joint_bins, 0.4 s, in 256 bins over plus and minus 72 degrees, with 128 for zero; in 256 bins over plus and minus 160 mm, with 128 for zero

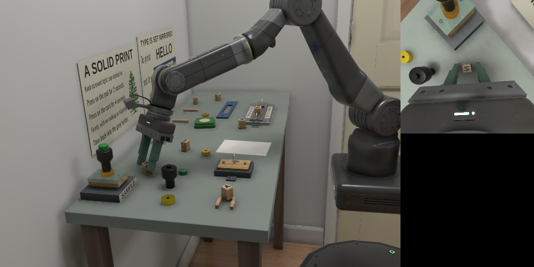R joints -32 48 59 9 51 -23, 669 339 31, 25 30 -92, 78 -63 0, 40. Torso joints 295. Base. Camera 289 1219 441, 24 -91 -33, -97 -23 -6

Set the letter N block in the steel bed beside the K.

128 128 128 128 128 127 38 128 128 128 128
